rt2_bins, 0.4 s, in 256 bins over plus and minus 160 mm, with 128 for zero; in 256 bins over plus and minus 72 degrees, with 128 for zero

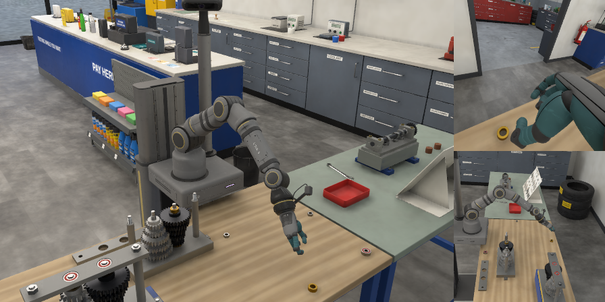R 696 -2 958, 43 32 -85, 59 -81 0, 23, tips 13 15 91, 13 65 91, 5 37 62. Base. Camera 1395 -785 1733, -74 53 -41, 59 81 0

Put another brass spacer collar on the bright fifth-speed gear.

0 127 127 129 128 128 128 181 128 128 128 128 128 128 128 128 128 135 133 128
